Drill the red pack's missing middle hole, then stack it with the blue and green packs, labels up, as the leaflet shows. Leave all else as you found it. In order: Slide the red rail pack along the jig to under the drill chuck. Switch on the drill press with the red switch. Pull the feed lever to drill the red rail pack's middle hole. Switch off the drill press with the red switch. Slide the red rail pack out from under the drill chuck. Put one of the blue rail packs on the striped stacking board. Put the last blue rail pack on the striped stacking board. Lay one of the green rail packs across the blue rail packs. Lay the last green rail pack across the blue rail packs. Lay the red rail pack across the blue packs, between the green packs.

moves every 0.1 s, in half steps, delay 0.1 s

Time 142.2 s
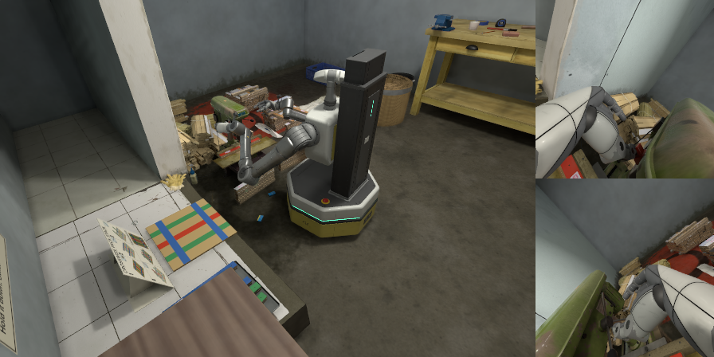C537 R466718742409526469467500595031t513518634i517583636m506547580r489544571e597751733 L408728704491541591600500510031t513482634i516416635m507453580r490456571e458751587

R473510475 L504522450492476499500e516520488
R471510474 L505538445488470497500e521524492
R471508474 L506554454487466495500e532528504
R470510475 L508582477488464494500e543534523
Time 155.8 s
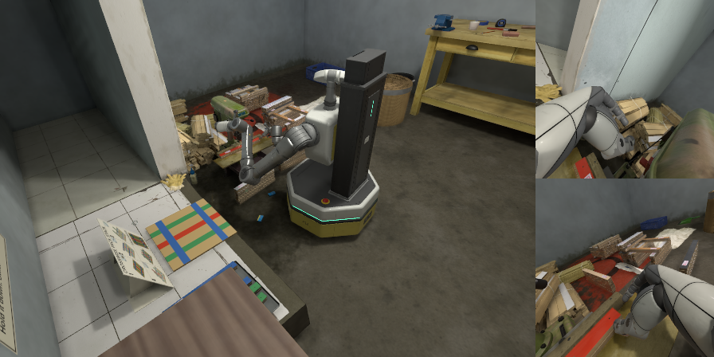C537 R473773740429564528539503592021t514524634i516575636m506547580r489544571e581768706 L408724696481545587598499522016t515472633i517426635m507453579r490456570e460752588

Rt500502500i500496499 L492584464487488495500t499504500e521526470
Rt500506499i501492498m500500499r500500498 L490602475488494494500i500499500e525528470
Rt500501500i500500499m500500501r500499500 L489606481488496494500e526526471
Ri500502500r500500501 L489606481488496494500e526524474
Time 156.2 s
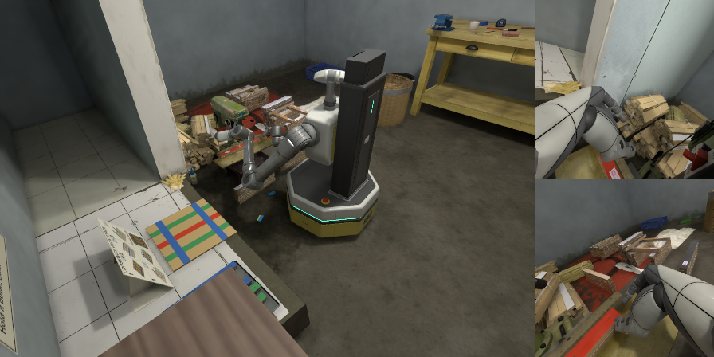C537 R473773740429564528539503592014t515528634i517570635m506547579r489544571e581768706 L405742688475554580595498530026t514479634i516420636m507453580r489456571e464757582

Rr500500501 L490606480488496494500e524522478
R500504500 L490604483488496494500e523520481
R496512501 L491602484489496495500e522518487
R492524503 L493592493492498496500
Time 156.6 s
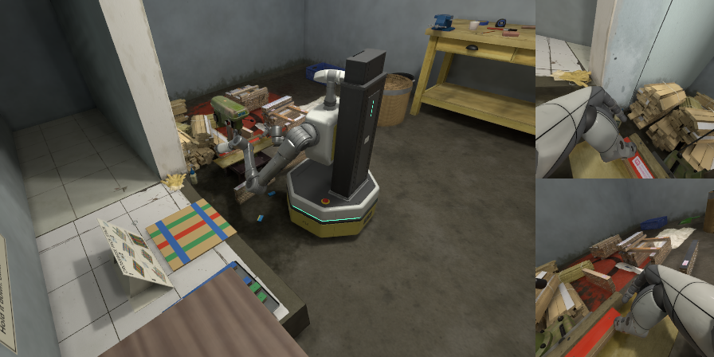C537 R473773741429564528539503592016t515527634i517573635m506547580r489543572e581768706 L403765685476561575594497533027t514479634i516420636m507453580r489456571e468761577

R488536504 L496578501
R484538499 L501554512497500500500
R481526494 L507536517
R480510490 L511518519
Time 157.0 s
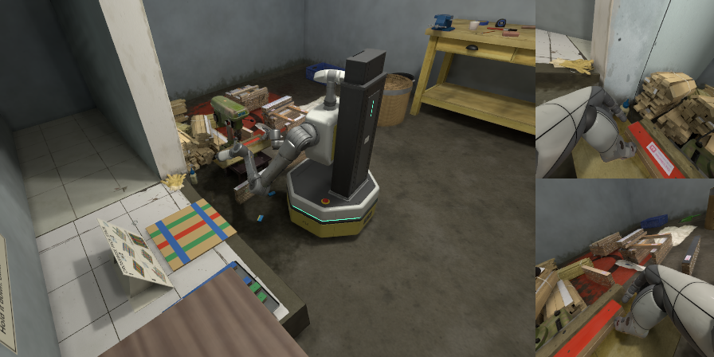C537 R470781741429564528539503592016t515527634i517573635m506547581r489543572e580769705 L403780685476564573594497533027t514479634i516420636m507453580r489456571e473765578

R485500489e484496499 L514506517
R494498482 L519498509
R510498476 L523496491e506504488
R520498469i500497500 L527498479e509506474
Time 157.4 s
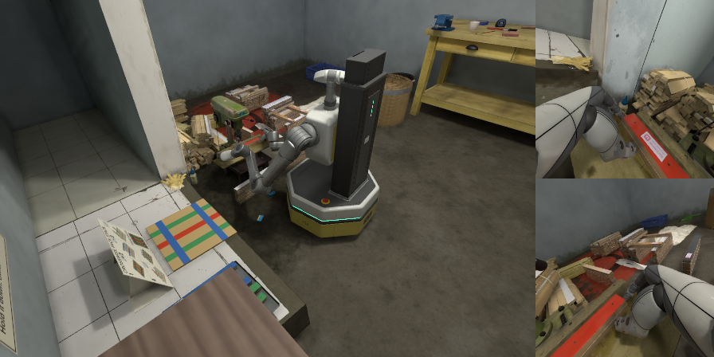C537 R468781738429564529540503592019t515527634i516578636m506547581r489543572e577768704 L405781688476564573594497534029t514479634i516415636m507453580r489456571e475766580

R524500465i500495500 L528498470i501507499e513510466
R524500465i500493500 L530498469e516512467
R527500466i500492499 L528498467i501508499e516510467
R524500465i500491499 L530498469i501509499e516510467
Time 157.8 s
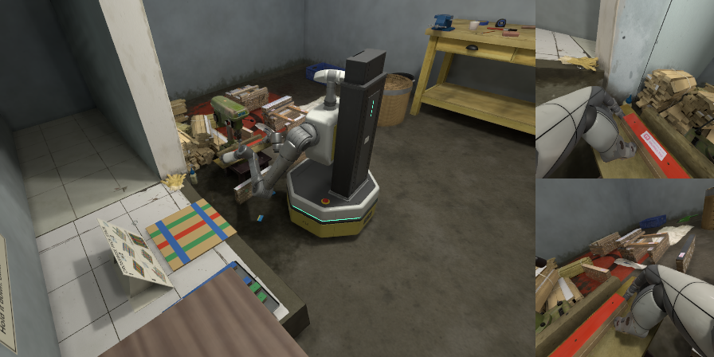C537 R473781732429564529540503592020t515527634i516579636m506547580r489543572e581771701 L411781681476564573594497534029t514479634i516415635m507453580r489456571e477768574

R524500465t500501500i501490498 L528498467i501510499e516508467
R523500471i501490498 L523498471
R520500483i501489498 L514496478i501511499
R517500496i501489498 L504498482
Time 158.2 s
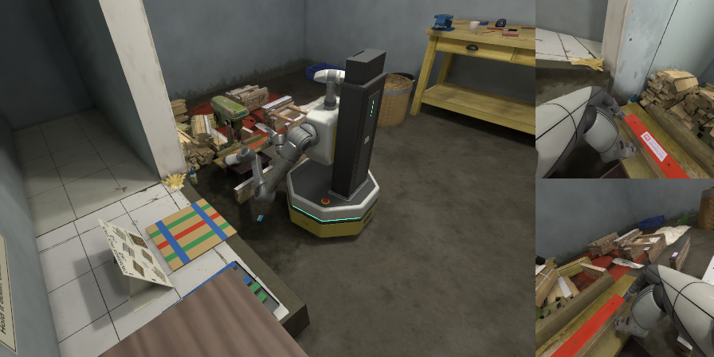C537 R478781726429564529540503592018t515528634i516576636m506547580r489543572e585773698 L415781675476564573594497534028t514479634i516417635m507453580r489456571e480769567

R515498504 L494498485i501510499
R516490506 L492488486
R517474503 L494472485
R517456500i500500501e501496512 L497456485i500500501
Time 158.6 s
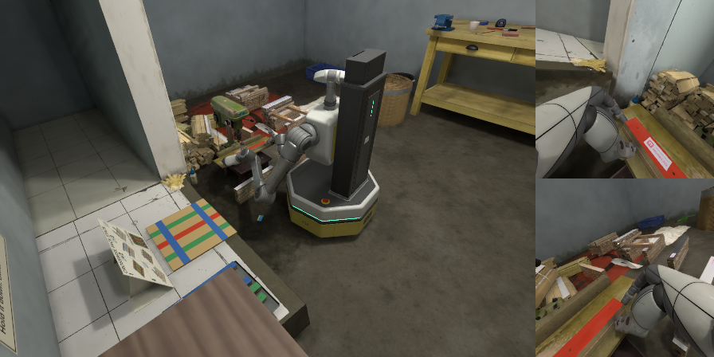C537 R481780726429564528539503592013t515528634i517567634m506547580r489543572e588774698 L414780672476564573594497534023t514479634i517426634m507453580r489456571e480769564

R516444498i499505501e495494513 L498444484i499494501e479486491
R513444498i499506501e491494511 L500442486i499493501e478486493
R509458499 L500454490e483488497
R504474499i500503500 L499472496e490494500
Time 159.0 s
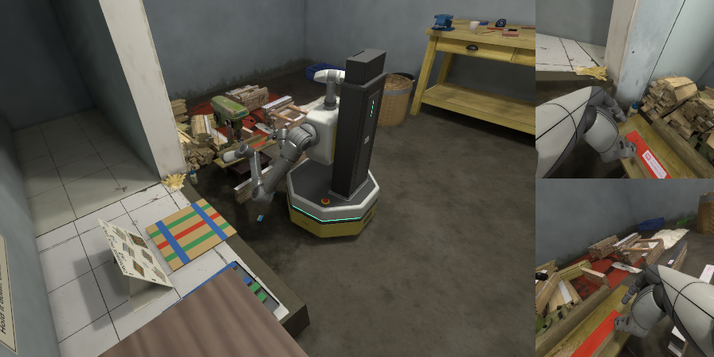C537 R484770726428564528539503592015t515528634i516571635m506547581r489543572e588773700 L414770669476564573594496534026t514479634i516421636m507453580r489456571e477767562

R503488500 Le496496501
hold
L502498499
R500498500
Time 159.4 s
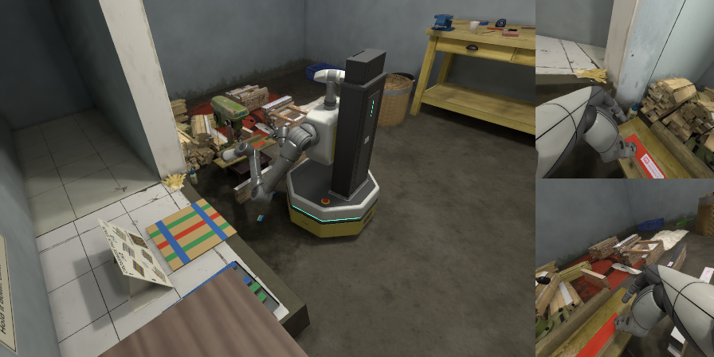C537 R484768726429564528539503592016t515528634i517573635m506547581r489543572e587772701 L414768668476564573594497534026t514479634i516420636m507453580r489456571e476766562

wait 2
Lt500501500i500498500
Lt499506501i501491501m499499507
Lt497517501i504480501m498489533
Lt496523501i504475500m498460551
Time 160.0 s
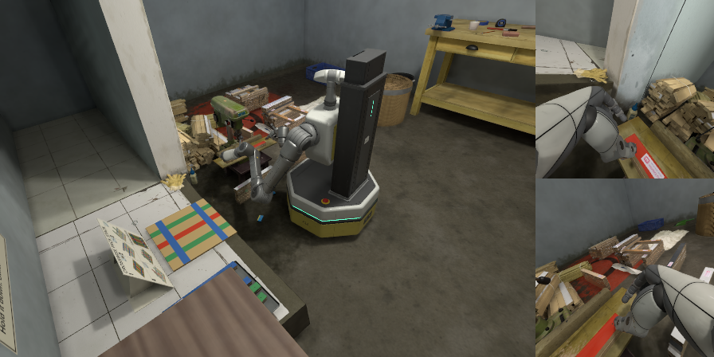C537 R484768726429564528539503592016t515528634i517573635m506547581r489543572e587772701 L414768668476564573594497534029t513481634i516417636m507453582r489456571e476766562

Lt496523498i506479498m500445544
Lt498516498i506488498m502447521
Lm502473503
Lm501487499
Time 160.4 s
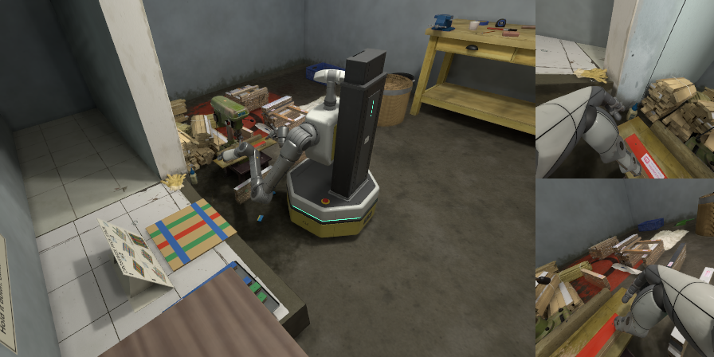C537 R484768726429564528539503592016t515528634i517573635m506547581r489543572e587772701 L414768668476564573594497534095t509507634i523391636m506401636r489456571e476766562

Lm500495500
R504496499 L498496497500498500500t501495500i500502500m500504500
R508490501 L492496489500496500500t501491501i500506500m500510500
R511482502 L480494475500490500500t502489501i500509500m500512500
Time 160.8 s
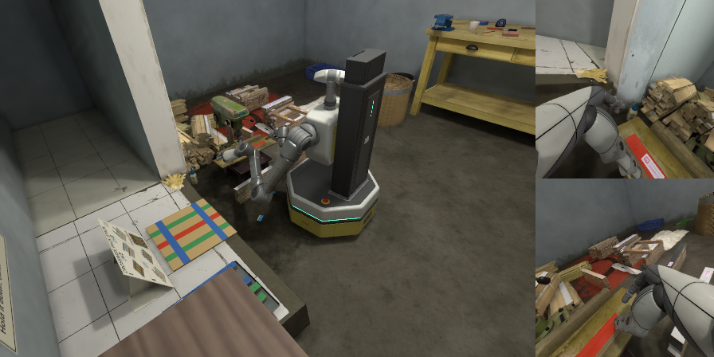C537 R484767726429564528539503592016t515528634i517573635m506547581r489543572e587772701 L414768668476564573594496534104t509509633i525389635m507389635r489456571e476766562

R515476504 L466494456498484501500t502489500i501510500m500511500e497496485
R518472504 L455492437498478501500t502489500i501510500m500510500e494494477
R520472503 L446490421497474500500t502490500i500510500m500511500e495494472
R517474503 L442488411497472500500t502490500i500510500m500511500e499494471
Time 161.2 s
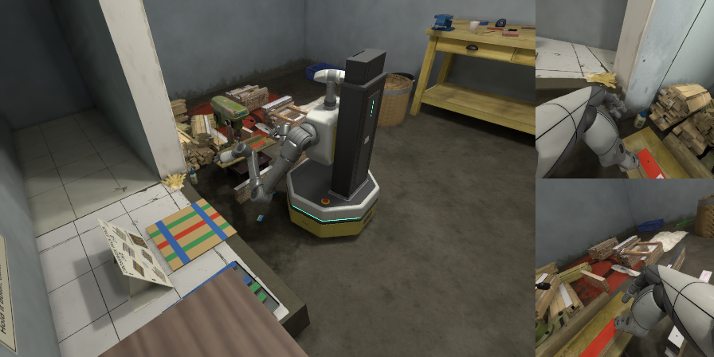C537 R487763727428564528539503592016t515528634i517573635m506547581r489543572e588772702 L407767660469565570590497543075t511495634i526401635m507405635r489456571e475765559

R515478504 L443490406498472501500t502489500i500511500m500511500e501492470
R512484503 L447490405498470501500t502490500i500511500m500510500e502492469
L450490403498470501500t501492500i500511500m500505500e501492467
L455490402498472501500t500498500i500505500m500503500e502494469
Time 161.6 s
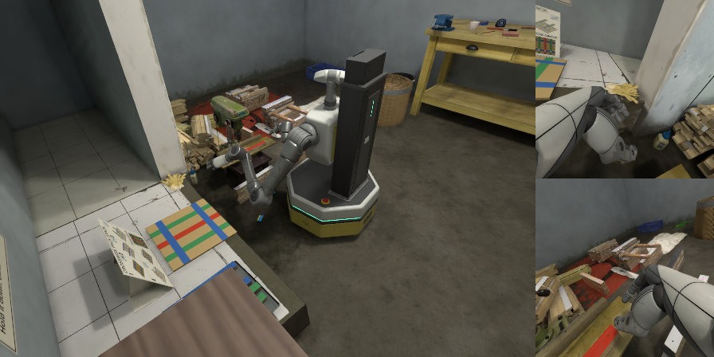C537 R490759727429564528539503592016t515528634i517573635m506547581r489543572e589772703 L395765640456565562580497560049t513482634i526415635m507418635r489456571e475764552

L458490400498472501500t500498500i500503500e504494468
L463490396498472501500m500502500e506492467
L467490396498472501500t500492499i499505499m500505499r500500498e507492465
L472490395498472501500t500499500i500501500m501500500r500501500e508494467
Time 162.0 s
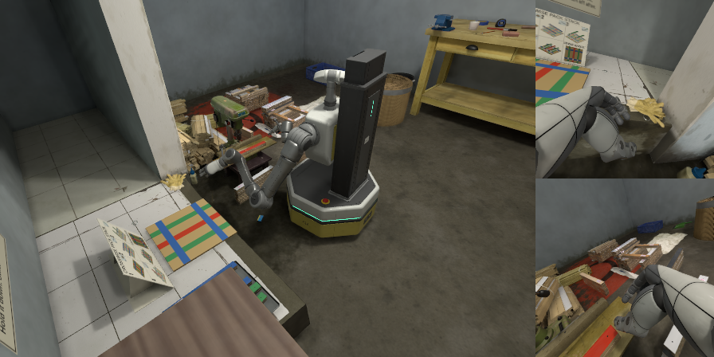C537 R491759728429564528539503592016t515528634i517573635m506547581r489543572e589772703 L385764619445566551567498575041t514478634i526421635m507421635r489456571e476762545

L474488395498472501500m500499500e508492467
R500498500 L479490395498472501500r500500501e510492469
L482490392498470501500t500501500e510492469
L487490392498470501500e512494469
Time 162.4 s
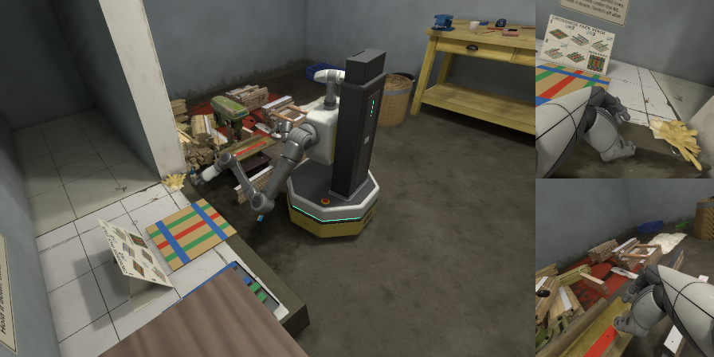C537 R491759728429564528539503592016t515528634i517573635m506547581r489543572e589772703 L379762597436566540551498586039t514477634i526422635m507422635r490457571e478760538

L489490392498470501500e512494472
L494490391498470501500e513494473
L497490392498470501500e513492473
L500488397498472501500e511492475
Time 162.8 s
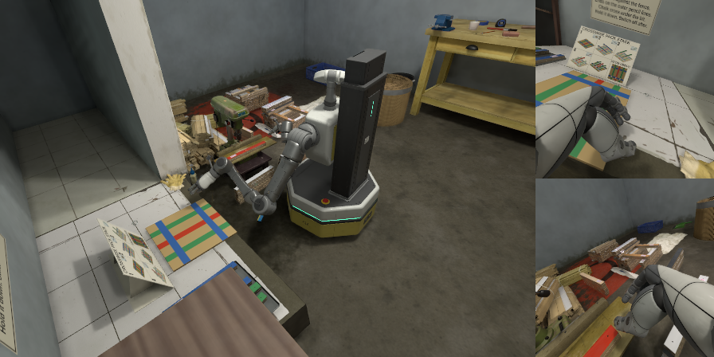C537 R490759728429564528539503592016t515528634i517573635m506547581r489543572e589772703 L376761574429566525532499595039t514477634i526422635m507422635r489457571e481759531

L504490409497474500500e510494480
L505492428498478501500e505496487
L504494450498484501500
L503496473500490500500
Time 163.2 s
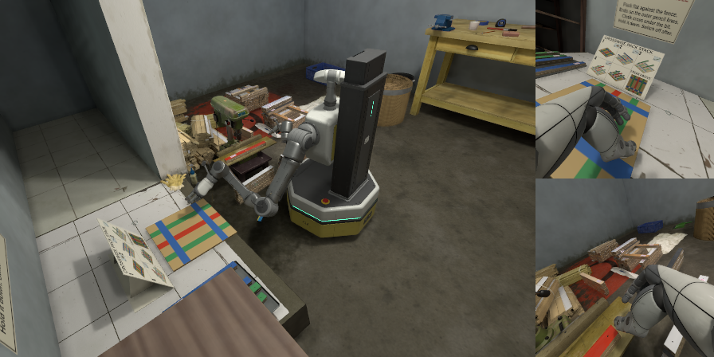C537 R490759728429564528539503592016t515528634i517573635m506547581r489543572e589772703 L376759554425566512515500599039t514477634i526422635m507422635r489456571e484758526

L502494489
hold
hold
hold
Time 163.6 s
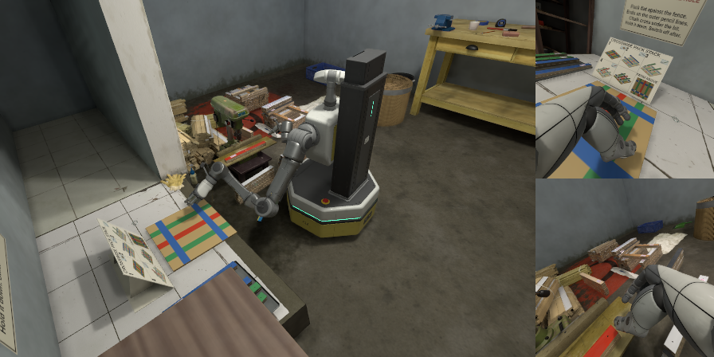C537 R490759728429564528539503592016t515528634i517573635m506547581r489543572e589772703 L377759550425566508511499599039t514477634i526422635m507422635r489456571e484758525

hold
hold
L501498502
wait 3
B500500502
B500501511
B500502524
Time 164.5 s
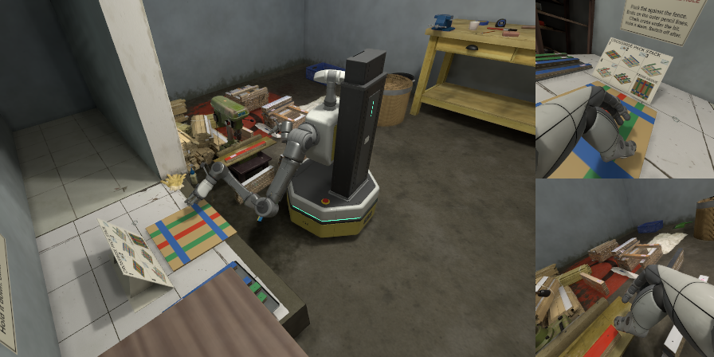C537 R490759727428564528539503592016t515528634i517573635m506547581r489543572e588772703 L377759550425566508510500599039t514477634i526422635m507422635r489456571e484758526

B501503539
B501503551
B501504561
B501505569
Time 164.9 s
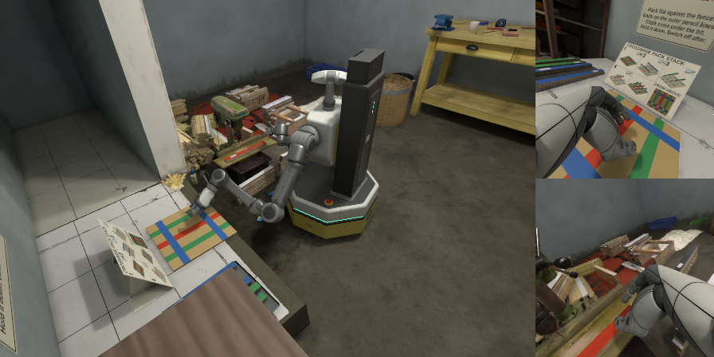C537 R475759715426564519528503596016t515528634i517573635m506547581r489543572e578772702 L384759525425566499498500600039t514477634i526422635m507422635r489456571e491758516

B501506576
B501506580
L501496502 B501506580
B501505577
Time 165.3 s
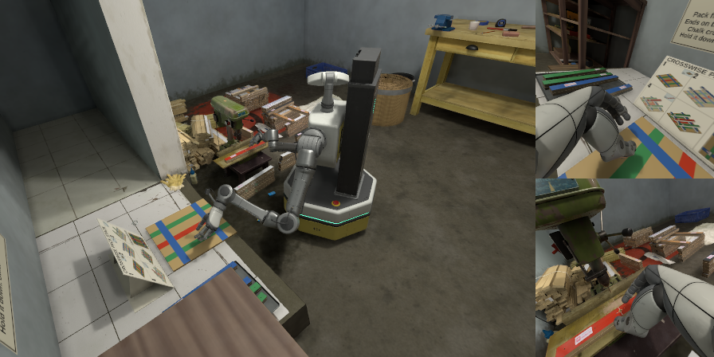C537 R452759687423564503506503600016t515528634i517573635m506547581r489543572e556772698 L404759483427566483477499597039t514477634i526422635m507422635r489456571e510758497

B501505572
B501505565
B501504555
B500503544
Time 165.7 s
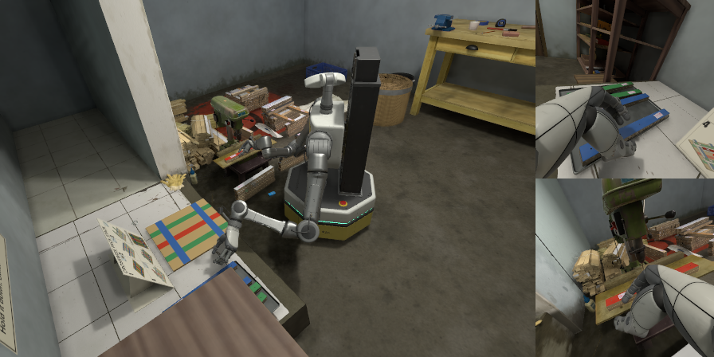C537 R437759659424564488487503599016t515528634i517573635m506547581r489543572e536772689 L430759449431566469458499591039t514477634i526422635m507422635r489456571e532758483

B500502530
B500501516
hold
hold
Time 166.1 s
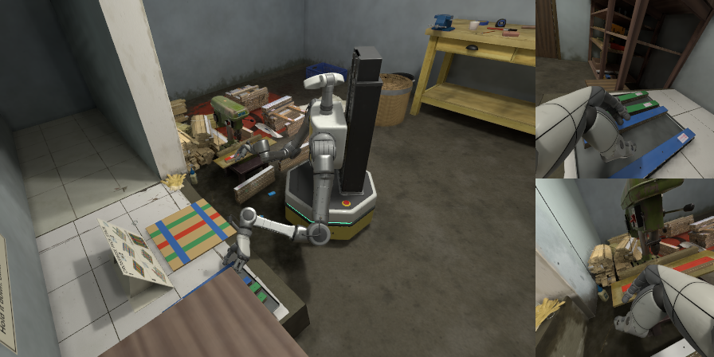C537 R433759647425564482479503598016t515528634i517573635m506547581r489543572e527772683 L442759437434566464451499587039t514477634i526422635m507422635r489456571e544758478

hold
hold
L490500497
L478504493500498500500
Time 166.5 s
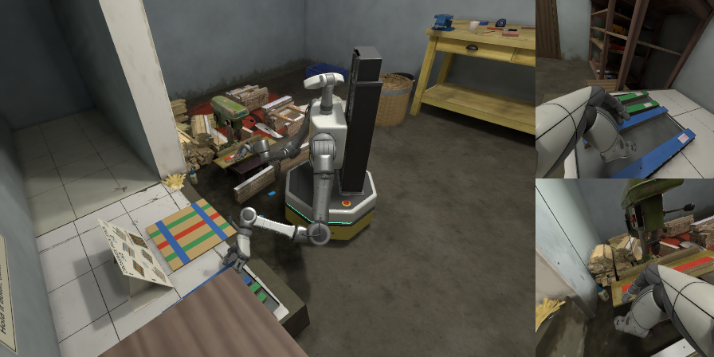C537 R433759647425564482479503598016t515528634i517573635m506547581r489543572e527772684 L442759437434566464451500587039t514477634i526422635m507422635r489456571e544758478

L456512487500496500500
L437520481500492500500
L417526476499484498500e405488519
L408528475500480497500e384478524
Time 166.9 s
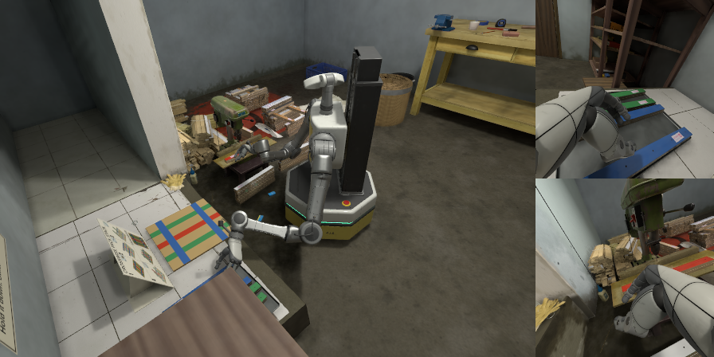C537 R433759647425564482479503598016t515528634i517573635m506547581r489543572e527772684 L431762434436566461448500585039t514477634i526422635m507422635r489456571e535757480

L413516474506478488500e374464526
L426504479513480481500
L449492487517484478500
L470492492516490481500
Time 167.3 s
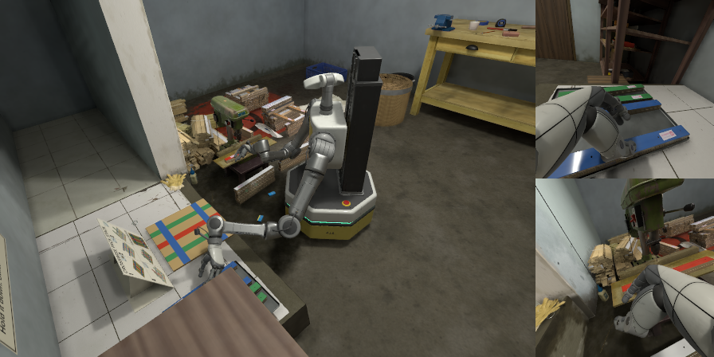C537 R433759647425564482479503598016t515528634i517573635m506547581r489543572e527772683 L415766429449574456436501577039t514477634i526422635m507422635r489456571e510751485

L487502495511494487500
L496514498
L500512500
hold
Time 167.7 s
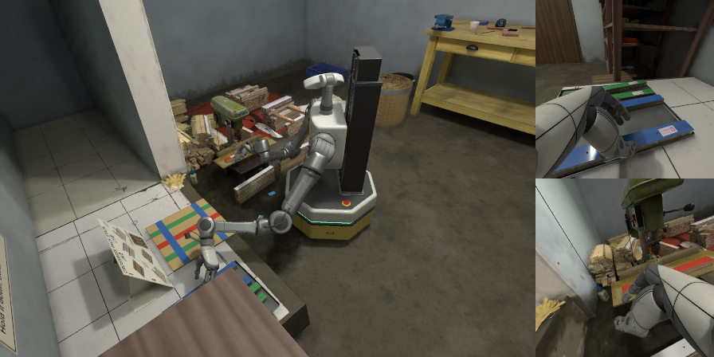C537 R433759647425564482479503598016t515528634i517573635m506547581r489543572e527772684 L413768428456580459433501574039t514477634i526422635m507422635r489456571e500745488

L501498502
L501498502
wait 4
L502496499
hold
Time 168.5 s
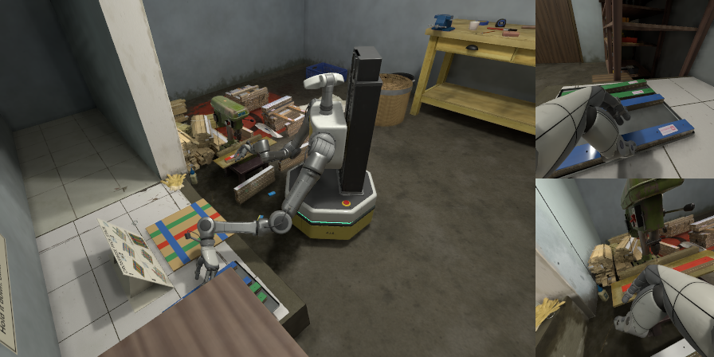C537 R433759647425564482479503598016t515528634i517573635m506547581r489543572e527772684 L412769428456580459433501574039t514477634i526422635m507422635r489456571e501746488

hold
hold
L502506499
L502516499
L499528498
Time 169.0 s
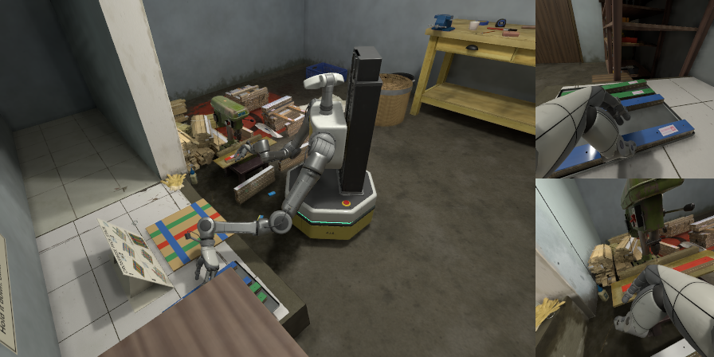C537 R433759647425564482479503598016t515528634i517573635m506547581r489543572e527772684 L413769428456580459433501574039t514477634i526422635m507422635r489456571e501746488

L499532498501502502500
L500532500
L502526499
L500520500
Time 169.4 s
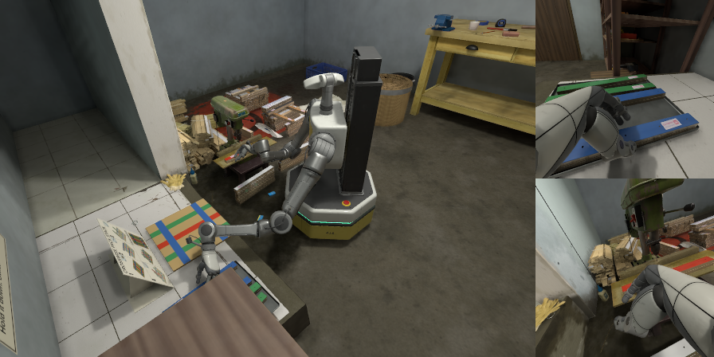C537 R433759647425564482479503598016t515528634i517573635m506547581r489543572e527772684 L412776427456580460434500575039t514477634i526422635m507422635r489456571e501747489

L501516502
L501508502
hold
hold
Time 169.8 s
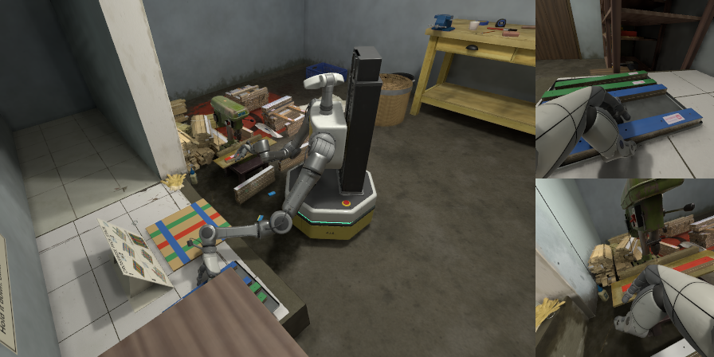C537 R433759647425564482479503598016t515528634i517573635m506547581r489543572e527772684 L412780427456580460434500575039t514477634i526422635m507422635r489456571e501748490

hold
Lt500497500i500503500m500503500
Lt501494500i500507500m500506500
Lt501491500i500510500m500509500
Lt500501500i500510500m500511500
Lt500493498i499503499m500502499r500500499
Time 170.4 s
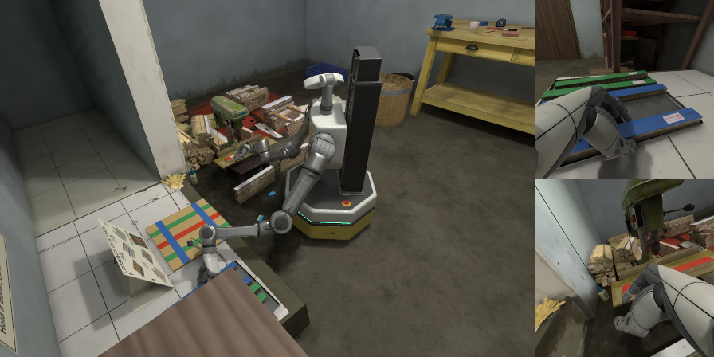C537 R433759647425564482479503598016t515528634i517573635m506547581r489543572e527772684 L412780427456580460434500575030t515473634i526427636m507427635r489456571e501748490

Lt502477493i498508496m500506496r500500497
Lt504462486i498512495m500510494
Lt504465487i498515495m499513494r500500497
L501490502t504465487i498518494m499516493r500500497
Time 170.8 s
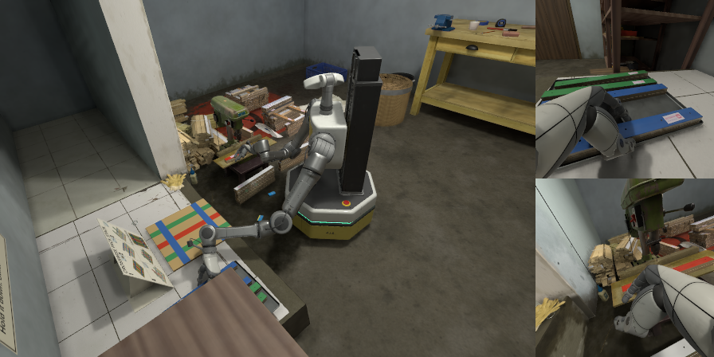C537 R433759647425564482479503598016t515528634i517573635m506547581r489543572e527772684 L412780427456580460434500575027t515472633i525428635m507428635r490456569e501748490

L503480500t503466487r500500497
L512460499497500502500t503466487r500500497e511496485
L528442495495500503500t503466487r500499497e530500474
L552430490493500507500t503466487r500499497e554508466
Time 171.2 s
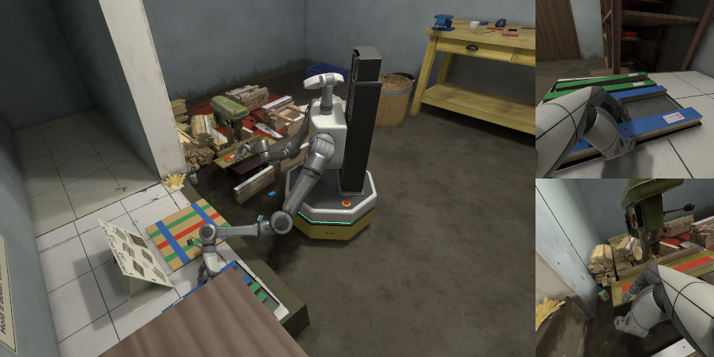C537 R433759647425564482479503598016t515528634i517573635m506547581r489543572e527772684 L413777427455580460434501575026t515471633i526428635m507428635r490456565e502748489

L576428485491502511500t503466487r500499497e578518461
L593436483489504513500t503466487e600522458
L603448478489504513500t503466487m499516494r500499498e611522460
L608460479489508513500t503466487e625520465
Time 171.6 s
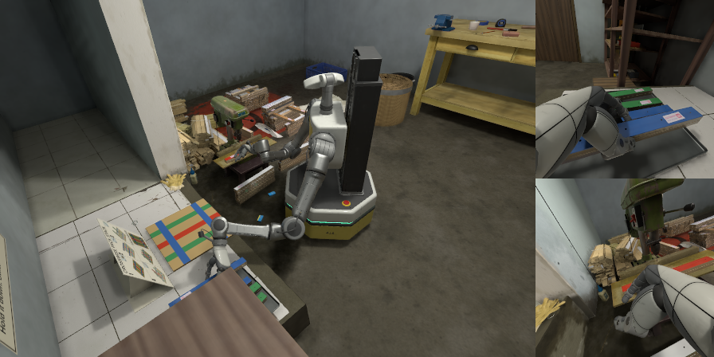C537 R433759647425564482479503598016t515528634i517573635m506547581r489543572e527772684 L427764424449574456435500576026t515471634i526428635m507428635r489455562e518751481

L612468481489514513500t503466487r499498499e640516472
L595476496490524510500t503466487e637510478
L562484517495532506500t503466487e614502485
L521492537497538502500t503466487e582498491
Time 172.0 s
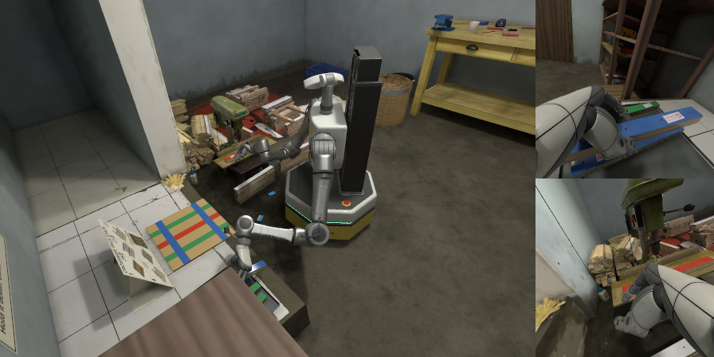C537 R433759647425564482479503598016t515528634i517573635m506547581r489543572e527772684 L447757421439567457443500582026t515471634i526428635m506428635r489453560e545755475

L489494547498538501500t503466487e549494492
L462496554500538500500t503466487e519492492
L441496562500540500500t503466487e496490491
L429496566500540500500t503466487e481490491
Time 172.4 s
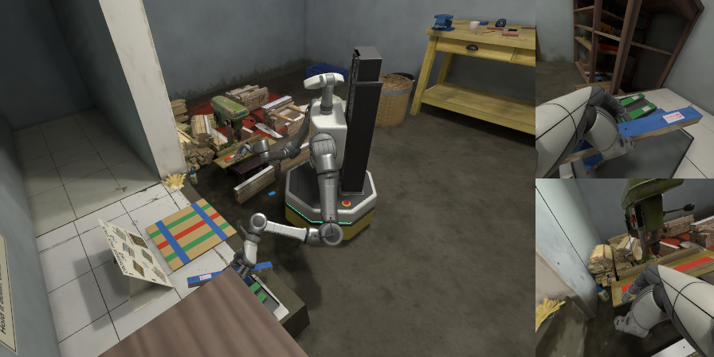C537 R433759647425564482479503598016t515528634i517573635m506547581r489543572e527772684 L446757431429565474467501594026t515471634i526428635m506428635r488453560e556754473

L424498566500540500500t503466487e474490491
L420496567500540500500t503466487e463488490
L416498568500540497500t503466487e454486491
L411500568499538496500t503466487e444484491
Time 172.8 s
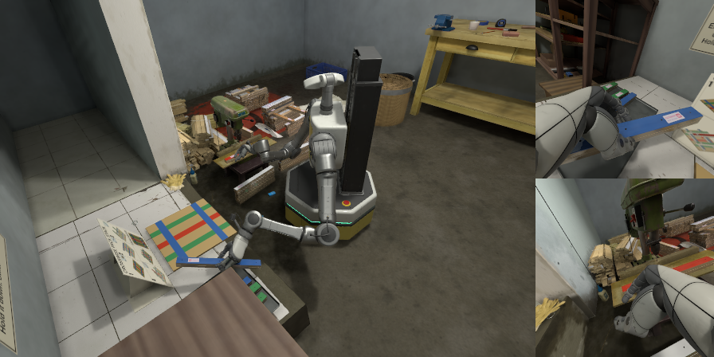C537 R433759647425564482479503598016t515528634i517573635m506547581r489543572e527772684 L431757445425566495494501600026t515471634i526428635m506428635r488453560e551751471

L408500568499538496500t503466487e438482493
L409502565499536496500t503466487e433480496
L408502563498536494500t503466487e428478500
L406502565498536494500t503466487e424478503
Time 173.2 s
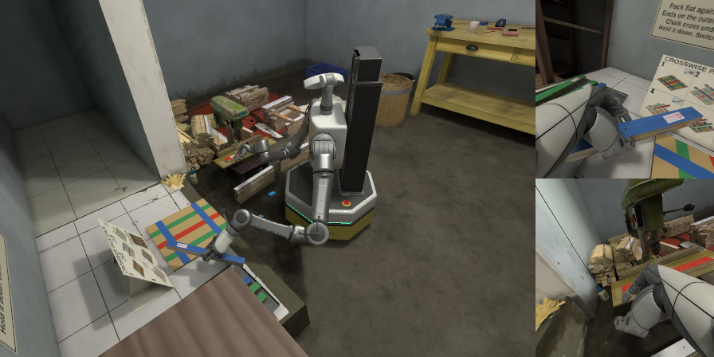C537 R433759647425564482479503598016t515528634i517573635m506547581r489543572e527772683 L413759460429569514521502598026t515471634i526428635m506428635r488453560e539748470

L406502565498534494500t503466487e420478505
L406502565498534494500t503466487e417474510
L406502565497534495500t503466487e414472514
L406504565495534493500t503466487m500516493e410470522
